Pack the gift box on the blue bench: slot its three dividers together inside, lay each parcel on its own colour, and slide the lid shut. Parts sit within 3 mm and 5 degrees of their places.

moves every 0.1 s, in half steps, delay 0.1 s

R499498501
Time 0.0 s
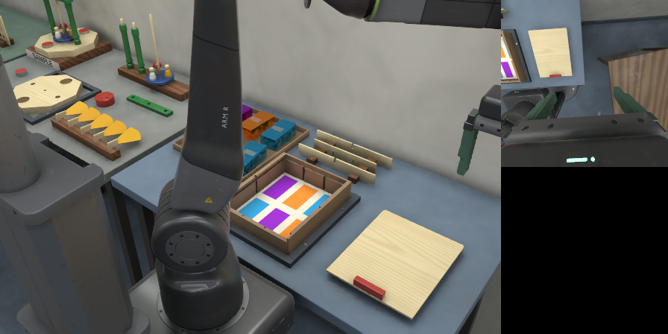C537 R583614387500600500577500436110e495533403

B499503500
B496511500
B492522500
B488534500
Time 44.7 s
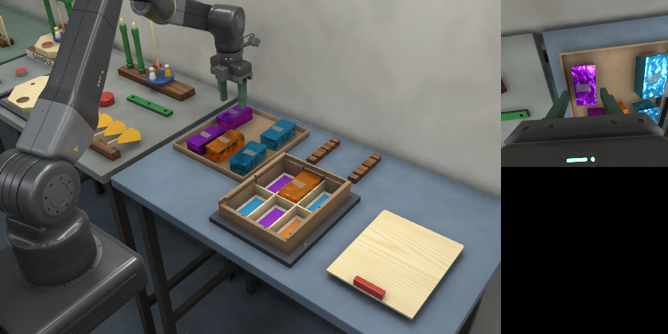C537 R484676562500600500574500432059e436566501

hold
hold
R500514497
R500528497
R501534499
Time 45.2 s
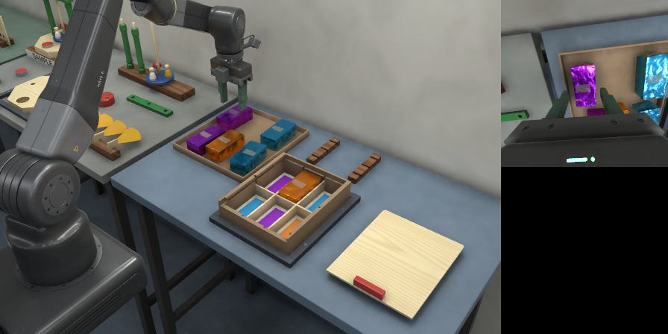C537 R484679562500600500574500432059e436568502

R501530499
R501518496
R500506497
hold
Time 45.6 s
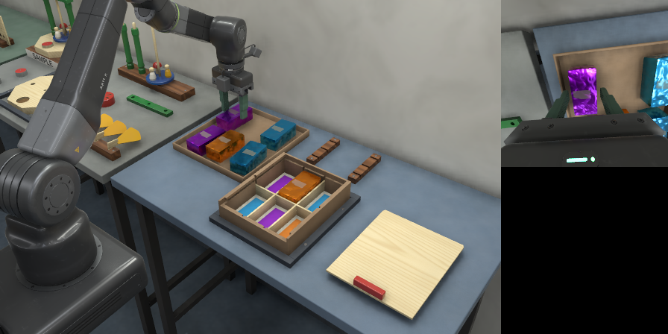C537 R484684562500600500574500432059e437570504

R499498499501500499497
hold
hold
hold
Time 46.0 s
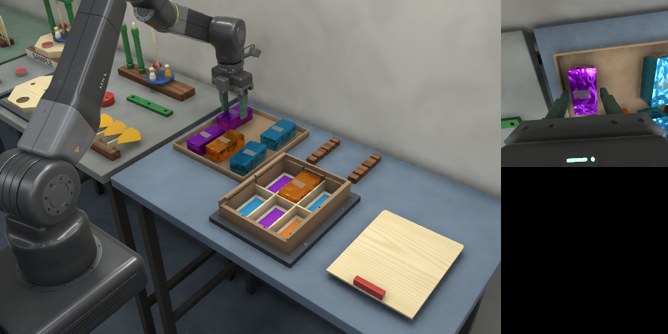C537 R484683562500600500574500432056e437570504

R501498499500500500497
hold
R499498499500500500497
R499498499
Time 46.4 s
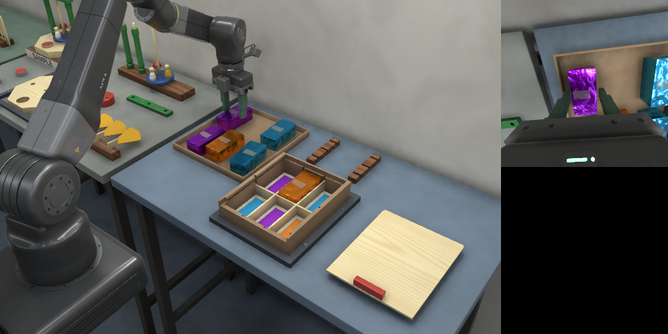C537 R484683562500600500574500432050e437570504

R499498499500500500497
hold
hold
R500500497500500500497
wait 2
R500486497
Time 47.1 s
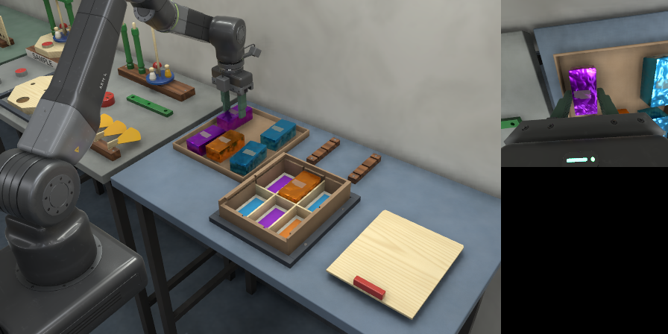C537 R484683562500600500574500432048e437570504

R500470497
R500440497
R500422492
R508426462
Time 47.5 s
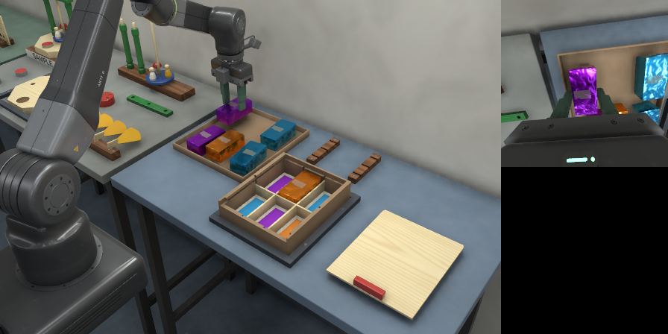C537 R484673561500600500574500432048e435565500

R515446427
R521472396
R524490379
R524500373500498500500
